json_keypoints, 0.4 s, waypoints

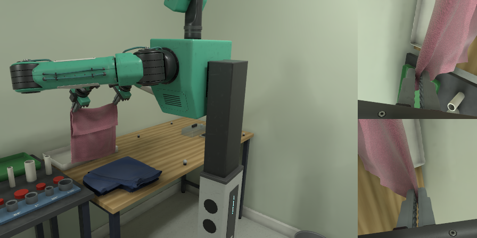R 624 -76 351, 64 -3 -77, 77 -5 64, 4. L 641 184 356, 64 -5 -77, -77 4 -64, 8. Base. Camera -574 985 702, 55 -79 -27, -81 -58 3
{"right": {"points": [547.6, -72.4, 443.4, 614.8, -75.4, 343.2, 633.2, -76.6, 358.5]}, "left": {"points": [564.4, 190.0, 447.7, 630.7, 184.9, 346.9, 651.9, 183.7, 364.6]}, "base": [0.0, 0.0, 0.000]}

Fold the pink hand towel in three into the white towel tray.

{"right": {"points": [547.7, -72.4, 443.6, 615.7, -75.5, 344.2, 632.3, -76.5, 357.9]}, "left": {"points": [565.1, 189.9, 448.0, 632.4, 184.7, 348.0, 651.6, 183.6, 364.2]}}
